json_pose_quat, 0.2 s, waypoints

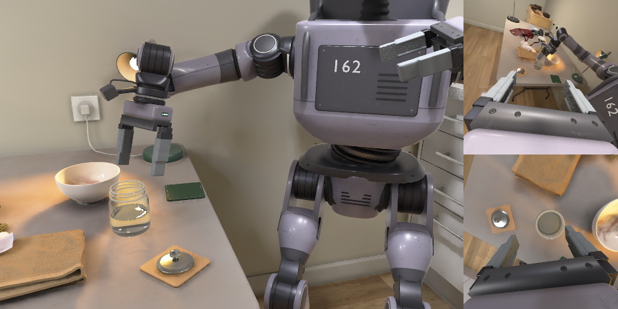R 439 -415 147, 28 -9 -96, -32 -95 0, 94. L 373 44 356, 21 -92 -33, -95 -27 17, 94. Camera 1114 8 441, -89 -30 -34, -32 95 -1
{"right": {"position": [0.439, -0.415, 0.147], "rotation": [0.023, 0.976, -0.161, 0.147], "gripper": 0.094}, "left": {"position": [0.373, 0.044, 0.356], "rotation": [0.401, 0.678, -0.452, 0.419], "gripper": 0.094}}

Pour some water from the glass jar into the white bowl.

{"right": {"position": [0.431, -0.435, 0.131], "rotation": [0.026, 0.974, -0.172, 0.143]}}
